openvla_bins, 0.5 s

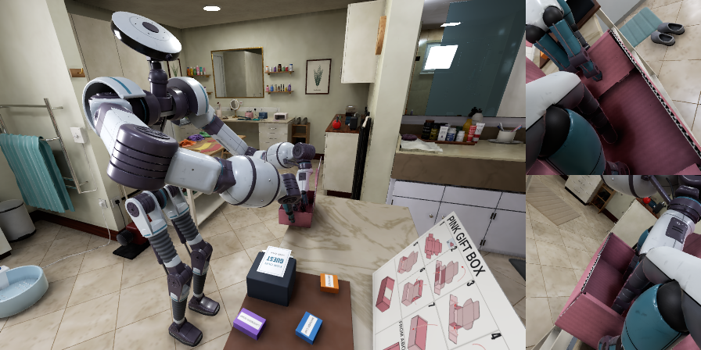R 130 169 990, 18 84 51, 27 -54 79, 13, tips 21 35 153, 23 83 155, 9 54 92. L 197 141 1115, 23 87 43, 24 -48 84, 15, tips 22 -33 153, 23 -83 154, 9 -54 93. Base. Camera 585, -3 -93 -38

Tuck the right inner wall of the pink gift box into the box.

127 130 126 117 127 132 0 128 133 127 129 124 127 128 128 126 128 128 128 128 128 128 48 128 128 128 128 128 128 128 128 128 128 128 128
